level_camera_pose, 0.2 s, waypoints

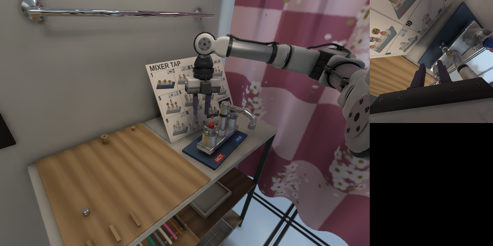R 73 317 589, 3 99 -12, 98 -1 18, 30. Base. Camera 451, 3 53 85, 100 -5 0
R518579397503599488598499518030 B500500500

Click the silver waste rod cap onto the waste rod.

R506580392503599488598499518030 B499500500
